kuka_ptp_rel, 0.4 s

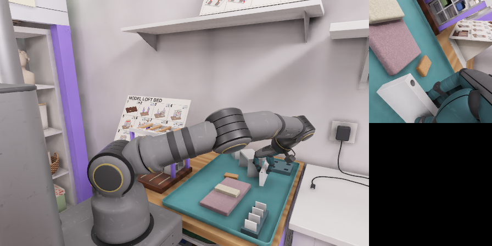R joints 62 68 56 56 -11 77 -120, 529 -215 57, 26 -1 -97, 3 100 0, 9, tips 12 27 105, 21 48 106, 6 50 105. Torso joints 490. Base. Camera -244 -393 438, 80 54 -26, 56 -83 -2

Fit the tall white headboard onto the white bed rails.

PTP_REL {A1 -6.06, A2 -6.06, A3 -16.21, A4 0.22, A5 15.92, A6 -0.49, A7 -6.98}
GRIP(0.0)
